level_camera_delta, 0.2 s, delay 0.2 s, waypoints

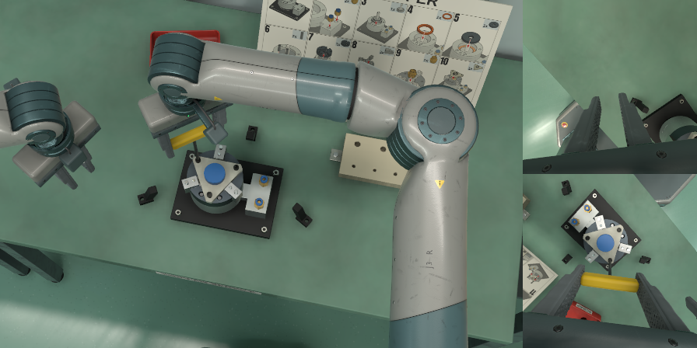R -101 1113 438, 0 100 0, -90 0 -44, 79. L -299 1169 395, 0 100 0, 66 0 75, 29. Base. Camera 1328, 1 95 32, 100 -1 0

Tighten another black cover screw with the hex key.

R500508501500441499490 L500500500 B500500500
